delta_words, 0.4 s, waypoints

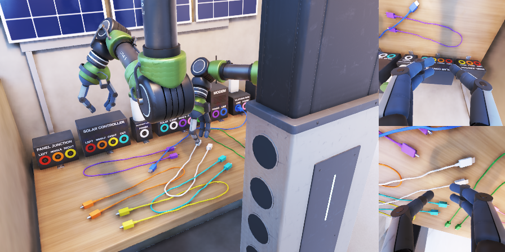R 18 508 929, 6 100 -3, 49 0 87, 30, tips 0 -24 145, 12 23 147, -12 23 147. L -303 351 868, -8 98 15, -88 0 -48, 29, tips 0 24 146, 12 -22 147, -12 -22 147. Base. Camera 584, -2 45 89, 100 4 0

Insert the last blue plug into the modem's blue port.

R left 18 up 1 near 9 tipaway 2 ccw 43 tipleft 2 open 1t500500501i500500500m500500500 L right 0 open 1t500500500i500499500m500499500 B500500500
